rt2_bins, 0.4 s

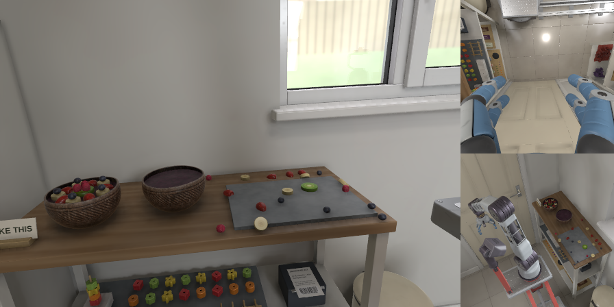R 604 161 378, -1 0 -100, 3 100 0, 102, tips 18 -59 147, 18 59 147, -18 59 147, -18 -59 147. Camera 559 118 329, -8 -95 -29, -99 10 -5

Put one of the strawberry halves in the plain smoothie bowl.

0 98 59 125 128 133 118 85 128 134 128 128 123 128 128 123 128 128 133 128
